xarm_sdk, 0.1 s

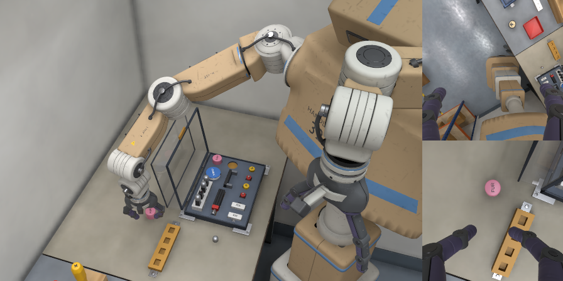R 376 -432 102, -14 -15 -98, -77 64 1, 44, tips 0 -30 146, 0 30 146. L 378 142 666, 2 0 -100, 0 -100 0, 126, tips 0 75 146, 0 -74 147. Base. Camera 766 337 1275, -46 -53 -71, -75 66 -1
right.set_servo_cartesian([375.6, -432.1, 101.7, 179.4, -11.8, -129.8])
right.set_gripper_position(294)
right.move_thumb(0.0, -30.4, 146.2)
right.move_index(0.0, 29.8, 146.5)
left.set_servo_cartesian([377.8, 142.2, 666.3, 179.8, -1.1, -0.1])
left.set_gripper_position(850)
left.move_thumb(0.0, 74.5, 146.0)
left.move_index(0.0, -74.1, 146.5)
base.move(0.0, 0.0, 0.0)

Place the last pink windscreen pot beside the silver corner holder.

right.set_servo_cartesian([369.6, -473.5, 99.4, 180.0, -13.1, -127.7])
right.set_gripper_position(293)
right.move_thumb(0.0, -30.9, 146.0)
right.move_index(0.0, 29.6, 146.4)
left.set_servo_cartesian([378.5, 143.2, 666.0, 179.7, -1.0, 0.0])
